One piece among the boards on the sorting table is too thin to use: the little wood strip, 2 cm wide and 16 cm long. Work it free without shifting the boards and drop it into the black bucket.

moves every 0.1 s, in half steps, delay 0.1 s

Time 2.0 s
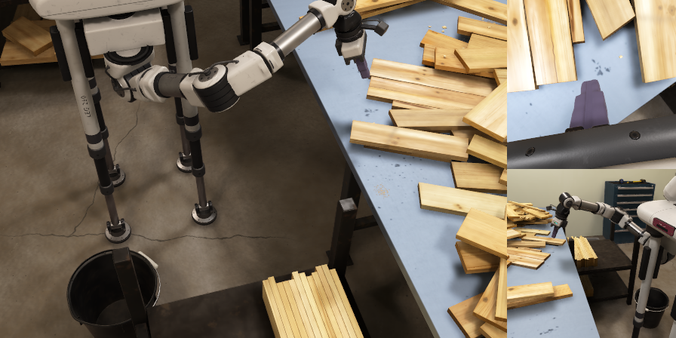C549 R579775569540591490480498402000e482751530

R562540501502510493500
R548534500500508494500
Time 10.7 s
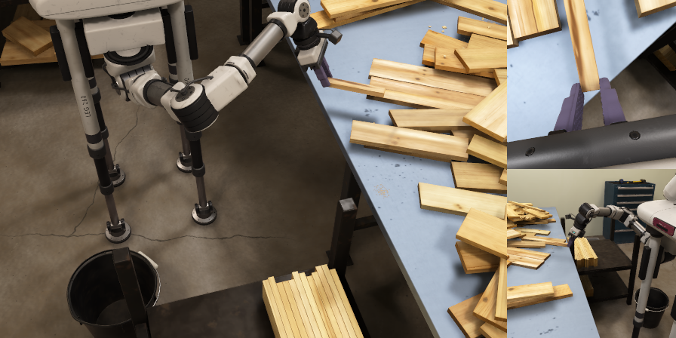C549 R550783574543590487471500404021e466752514

R467496481501528501500
R463498477501534501500
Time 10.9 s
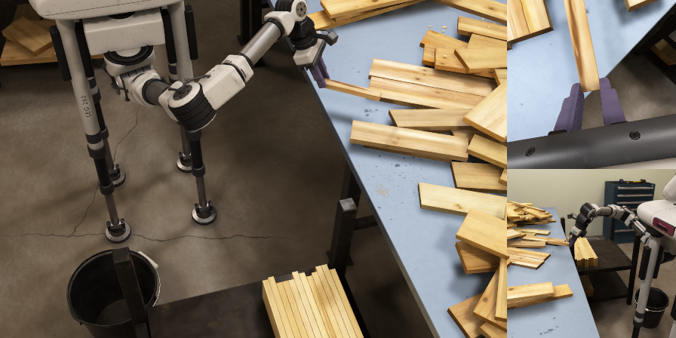C549 R548783573542590485465501406021e465751514

R460500477500536503500e483486496
R459500475500538503500e483488496
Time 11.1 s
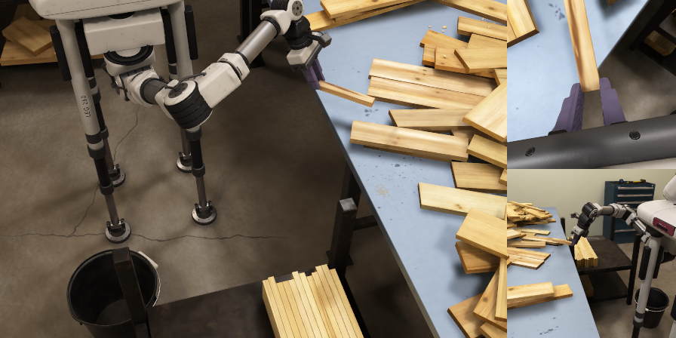C549 R543782569538590479451501413021e462749513

R456502475501538501500
R455504473501538501500
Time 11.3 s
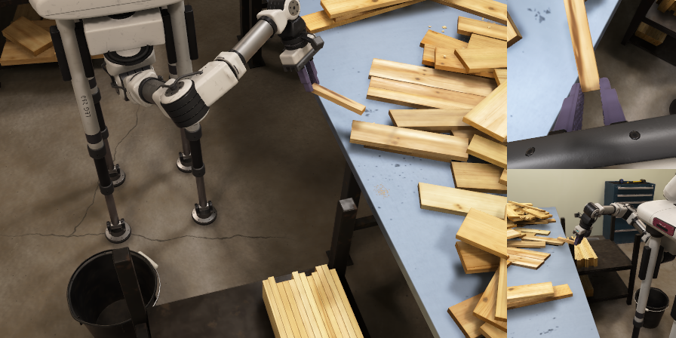C549 R539783567535590476442501419021e461748513

R455508473501538501500
R456512472501538501500
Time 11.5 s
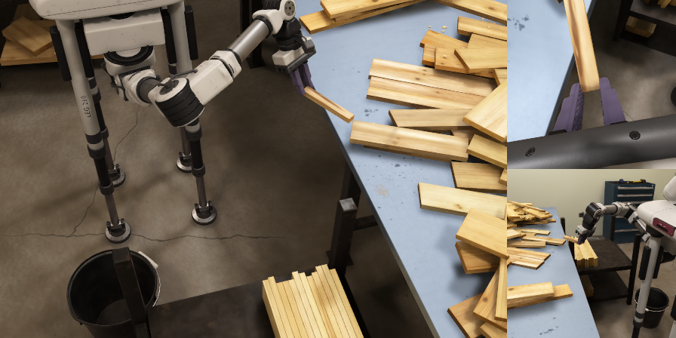C549 R534783565531591471431501428021e458746512

R453514472501536501500
R452516471501536501500
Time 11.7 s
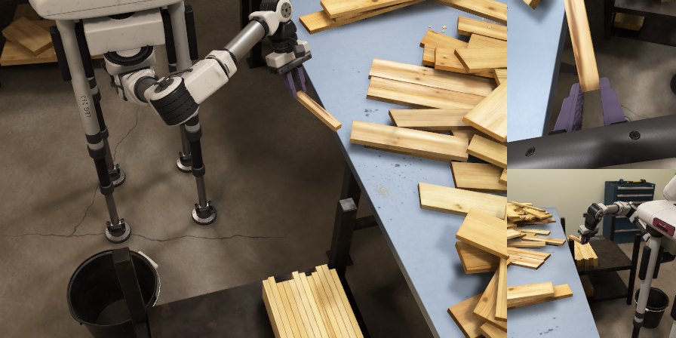C549 R528785561525591467419501441021e454744511

R451520472503538503500
R449526470503538503500e473504484
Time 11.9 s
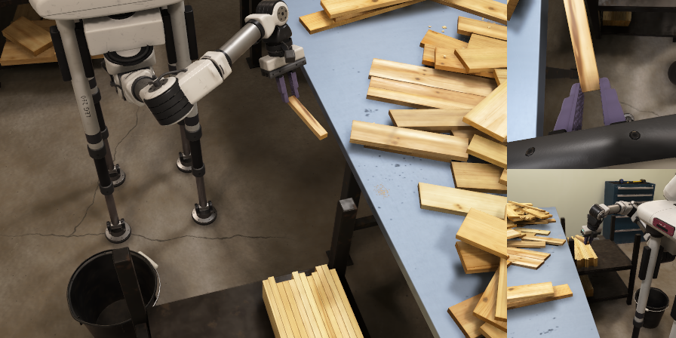C549 R523787558520591465412502453021e451744510

R449530468501538501500
R448536466501538501500
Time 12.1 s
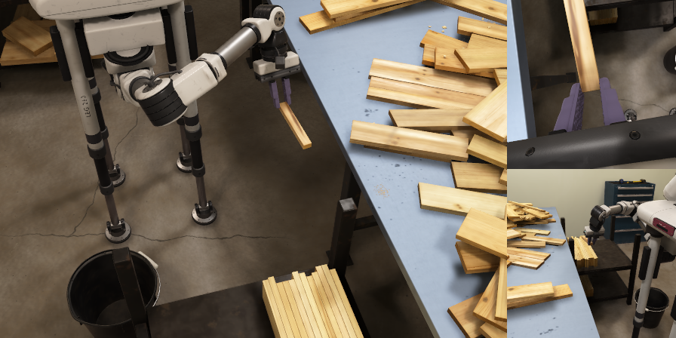C549 R518790554515592463406501466021e447745508

R445540466503538500500
R444550464503536500500
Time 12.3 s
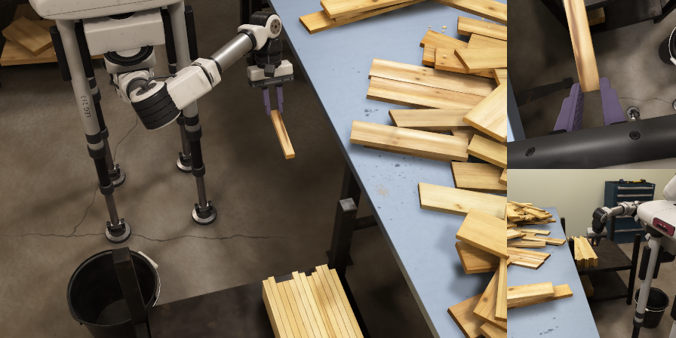C549 R513793551510592462403501477021e445745507

R441558461504536502500
R440568460504536502500e452528473
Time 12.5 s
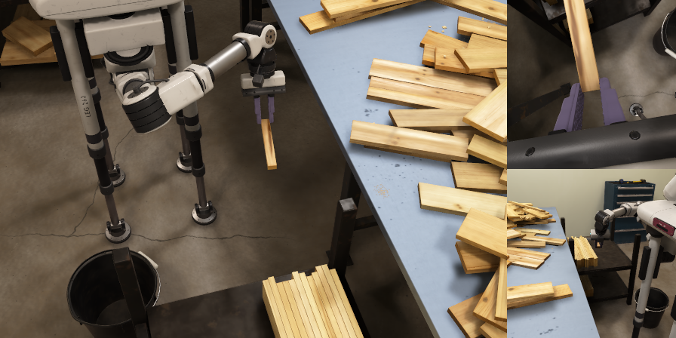C549 R506800547504593462400502493021e437747503

R441576459503534500500e452534473
R444582459503532500500e450536475
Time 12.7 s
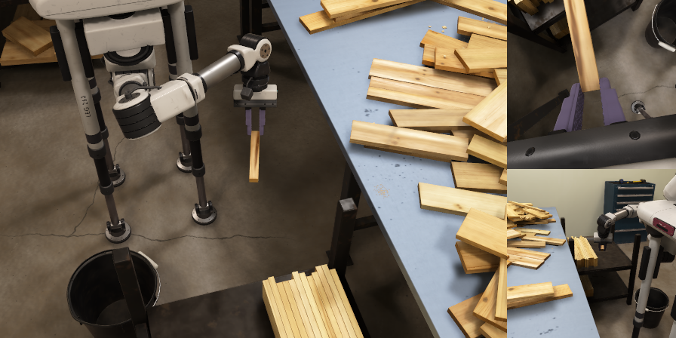C549 R501805543500593463400501504021e435749502

R447584462503528500500e452540476
R450588462503524500500
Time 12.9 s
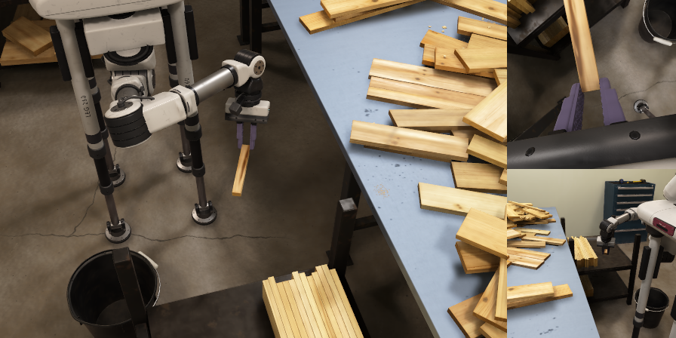C549 R493816537495594465402501519021e427755498

R452588462503522500500
R452588462501522499500
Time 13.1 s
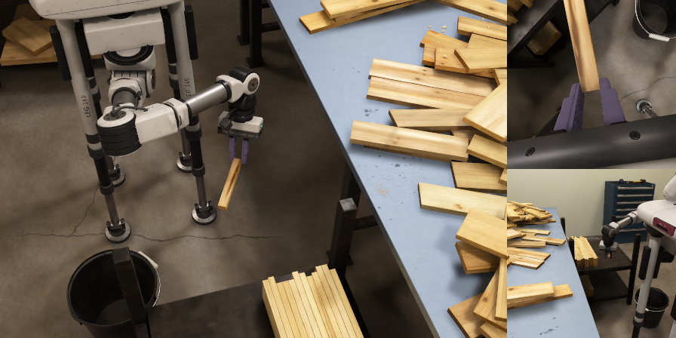C549 R489824534492594466403501525021e424757497

R452588465501522499500
R451588466501522499500
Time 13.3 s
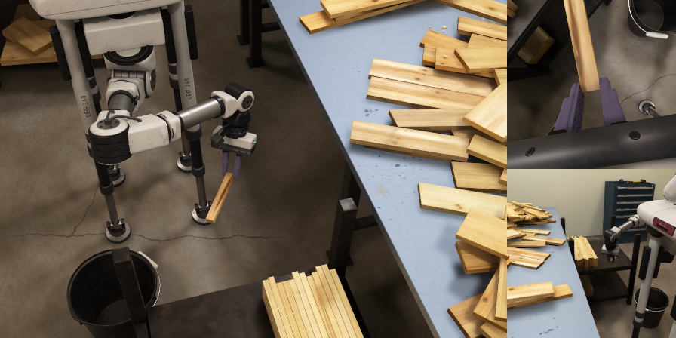C549 R484833530490594468406501533021e419762495

R449588468503522500500
R447588467503522500500
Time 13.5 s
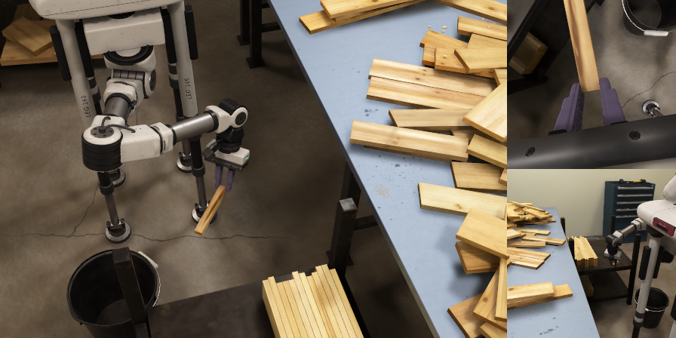C549 R479843526488594470409501541021e413766494

R444586470501522499500
R442586474501522499500
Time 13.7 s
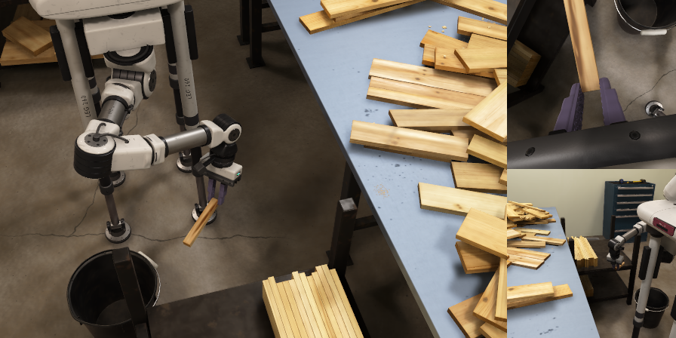C549 R473853523485595472413500549021e408771493

R440584476501522499500
R439584477501520499500
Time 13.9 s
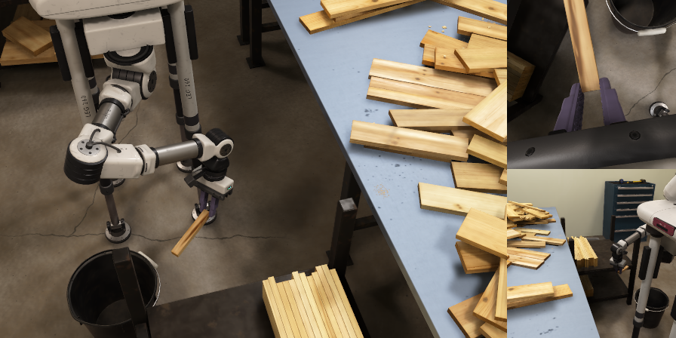C549 R465865519483595474418501558021e399779494

R437584478501520499500
R434582481501522499500
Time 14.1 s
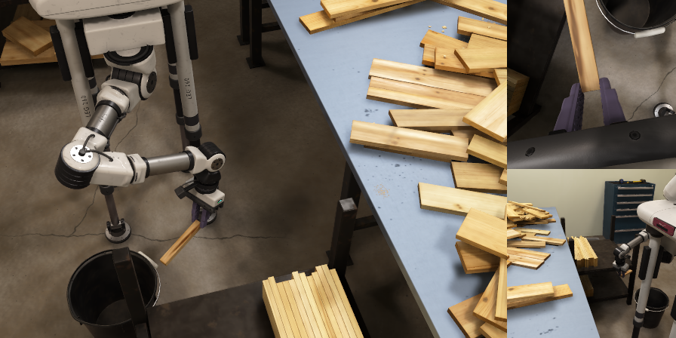C549 R460872517482595476422501562021e395781494

R433580482501522499500e402598537
R430580485501522499500e384626559
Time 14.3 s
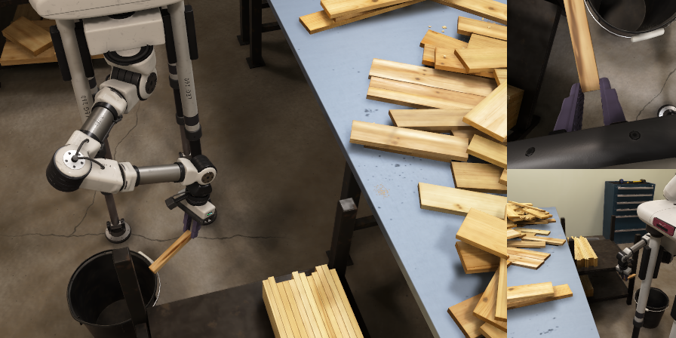C549 R451883514480596478428501570021e382792498

R430580488501522499500e390624578
R428578489501520499500e400606590
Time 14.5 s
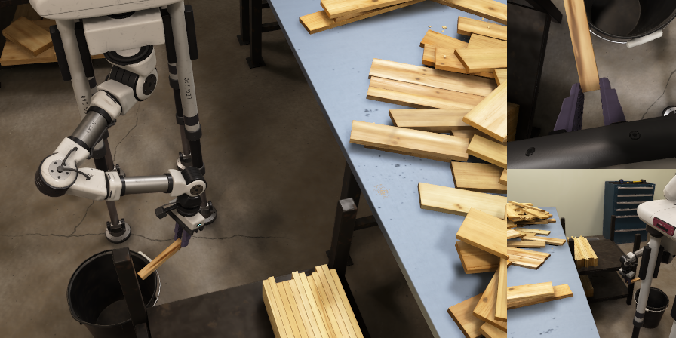C549 R445890513479596481433500574021e376800502

R428578492501520499500e417580588
R425576495501520499500e437540570
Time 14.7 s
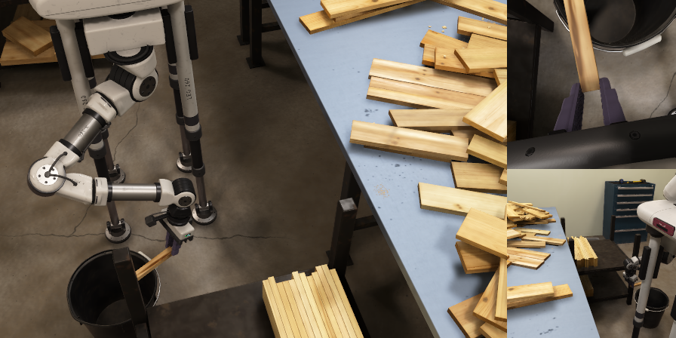C549 R435901511478596484441500580021e361815516

R425572495500520500500e449522560
R429568496500518500500e451536571
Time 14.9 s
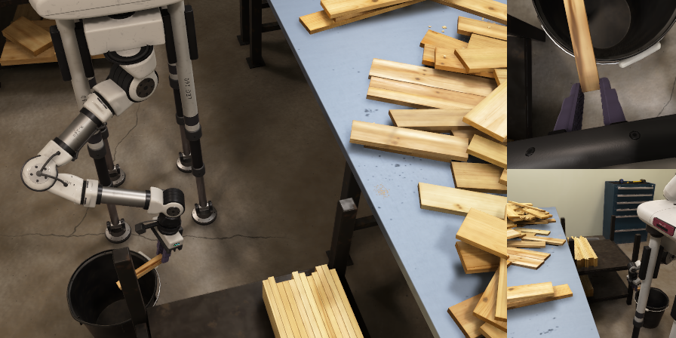C549 R429907511478596485445500584021e358816520

R436562498500516497500e458532567
R448550499500514497500e471514545
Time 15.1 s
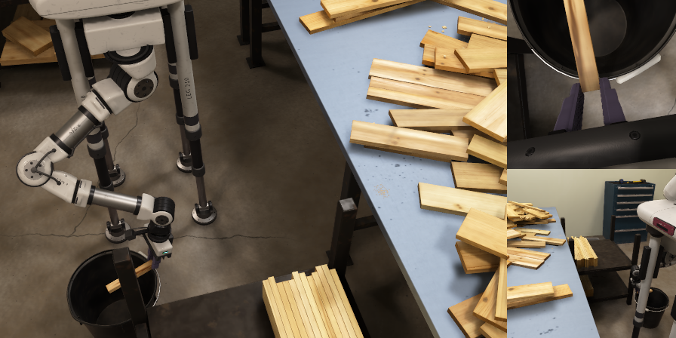C549 R420916511477596488452500588021e351821531

R458538498500512500500e483504526
R472524498501508501500e491504516
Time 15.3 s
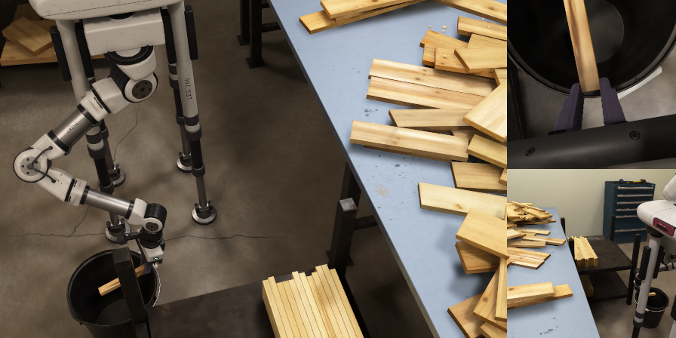C549 R415920510477597488456500590021e349822533

R483514499500504500500
R492506500
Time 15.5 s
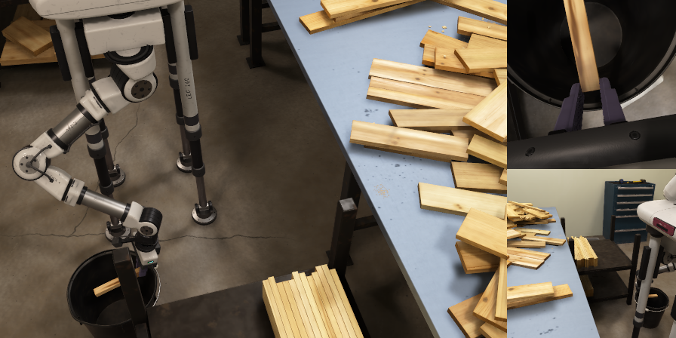C549 R411924510477597490459500591021e348822535

R497502500
hold
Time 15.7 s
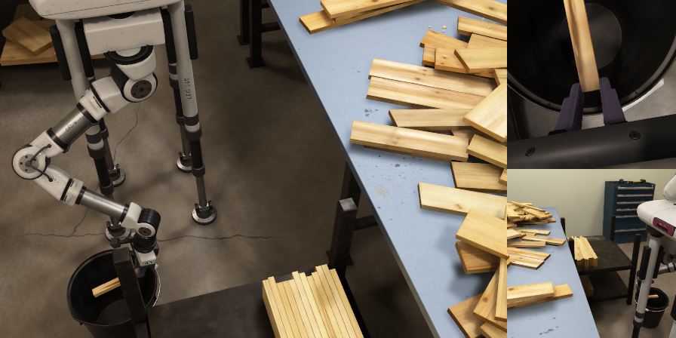C549 R411924510477597489459500591021e348822535

hold
R500500500500500500534
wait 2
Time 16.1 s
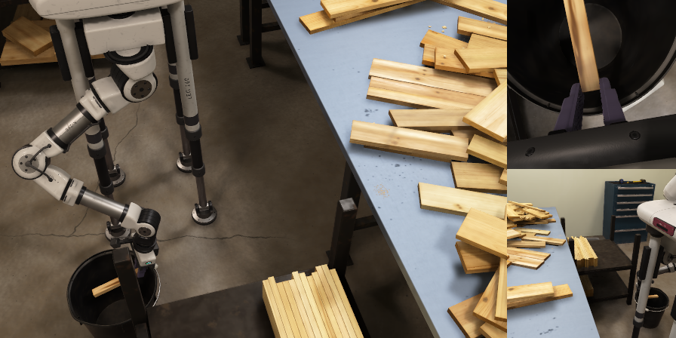C549 R411924510477597489459500591021e348822535

hold
hold
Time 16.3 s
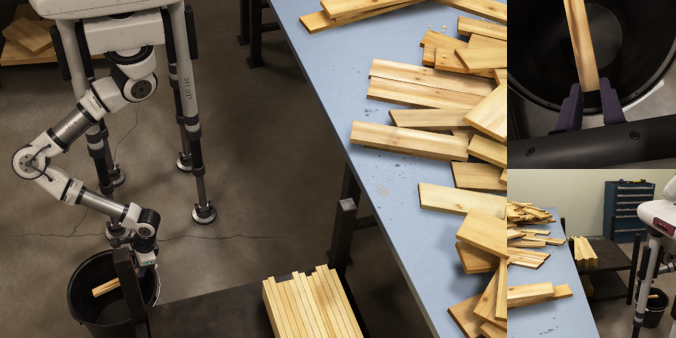C549 R411924510477597489459500591035e348822535

hold
hold
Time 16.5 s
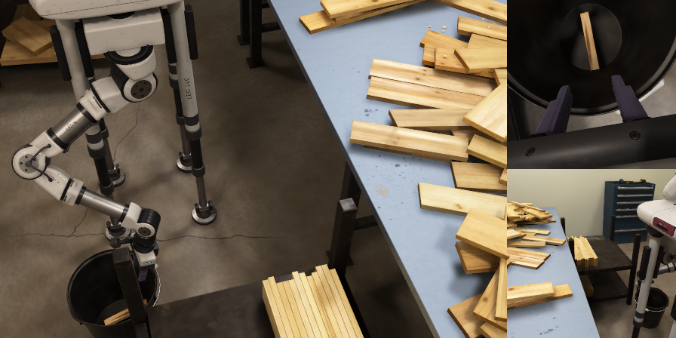C549 R411924510477597489459500591055e348822535

hold
R501496501
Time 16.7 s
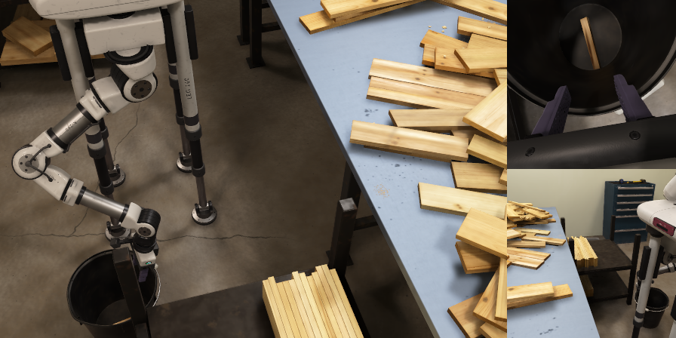C549 R411924510477597489459500591055e348822535

R503490500
R501478499
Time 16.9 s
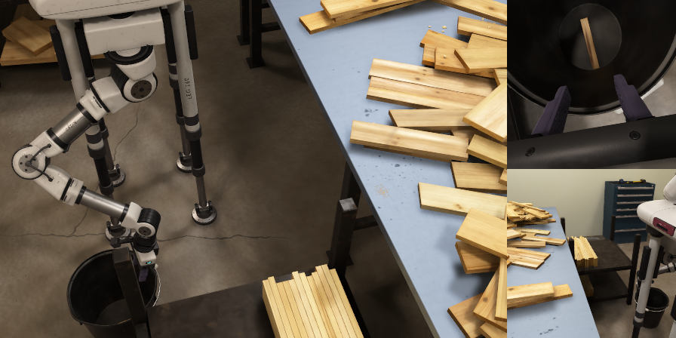C549 R411923510477597489459500591055e348822535

R503462500
R504448502
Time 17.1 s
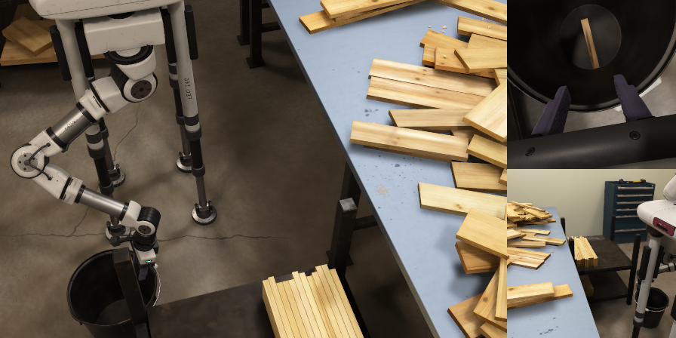C549 R411921510477597489459500591055e348821535

R505436503
R508434503
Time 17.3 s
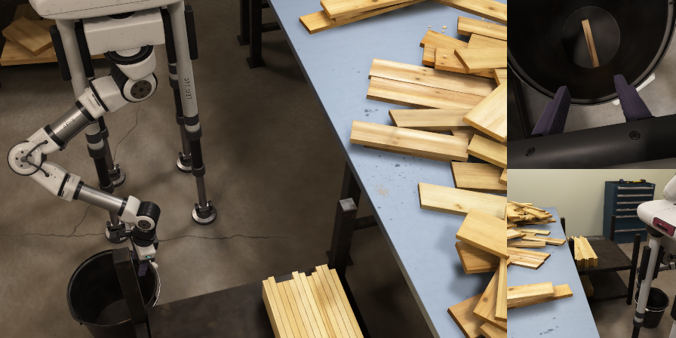C549 R412915510477597489459500591055e346819535

R507442505
R507458505
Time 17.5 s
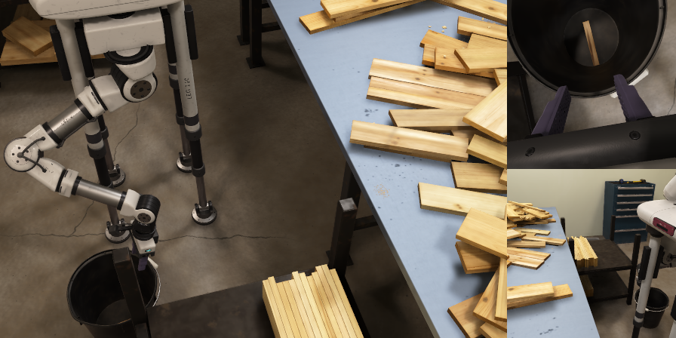C549 R413907511477597489459500591055e345815535

R504472502
R503486500
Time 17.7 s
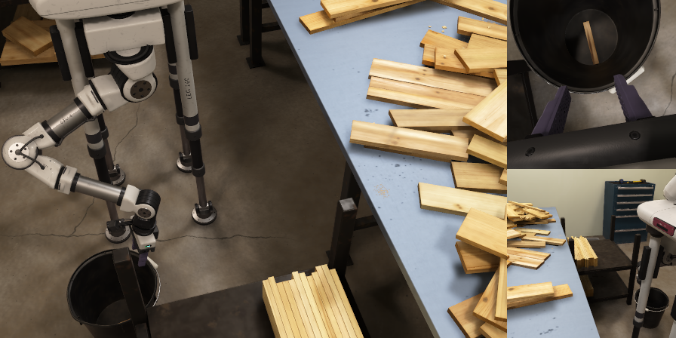C549 R413903511477597489459500591055e344813535

hold
hold
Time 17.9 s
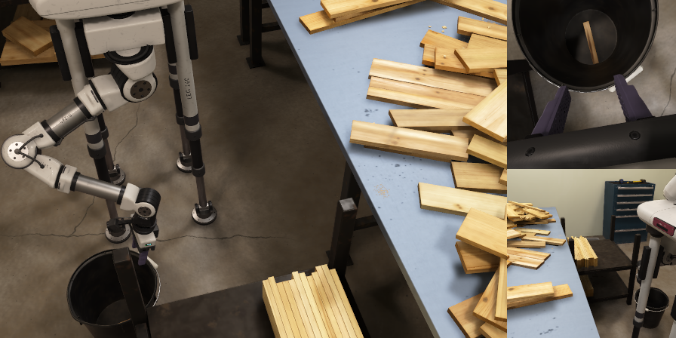C549 R413902511477597489459500591055e344812535

R500500500
hold
